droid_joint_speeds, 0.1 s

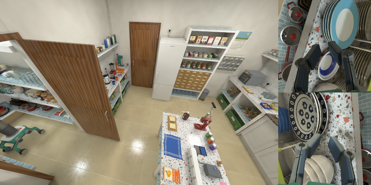R joints 146 3 42 130 -93 -63 54, 439 -179 1151, 56 -40 -73, -60 42 -69, 17. L joints 141 7 44 130 -96 -69 54, 440 183 1144, 56 40 -73, 60 41 68, 17. Torso joints 438. Base. Camera -640 -2677 2341, 76 7 -65, 10 -99 2

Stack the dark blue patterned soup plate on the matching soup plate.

done
